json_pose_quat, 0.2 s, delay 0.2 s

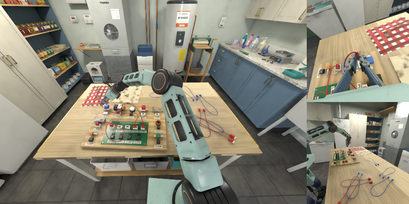R 546 561 148, -2 73 -68, 100 3 0, 11. Base. Camera 3 140 677, 73 5 -68, 6 -100 0
{"arm": {"position": [0.546, 0.561, 0.148], "rotation": [0.287, -0.637, -0.659, -0.279], "gripper": 0.011}, "base": [0.000, 0.000, 0.000]}

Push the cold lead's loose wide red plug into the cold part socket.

{"arm": {"position": [0.549, 0.566, 0.102], "rotation": [0.294, -0.639, -0.652, -0.283], "gripper": 0.000}}
